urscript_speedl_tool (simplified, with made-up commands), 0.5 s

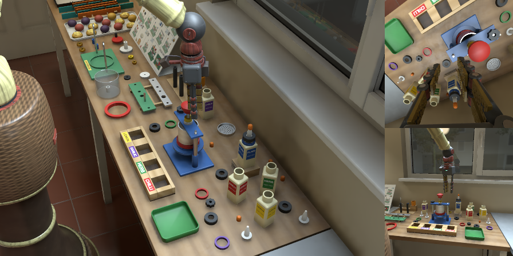R 18 879 1148, 5 100 -1, 6 0 100, 36. Base. Camera 2001, 1 64 77, 100 -1 0

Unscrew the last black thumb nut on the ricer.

speedl(in_tool([0.024, 0.054, -0.014, 0.03, 0.06, 0.71]), a=5)
rq_move(185)
set_base([0.000, 0.000, 0.000])
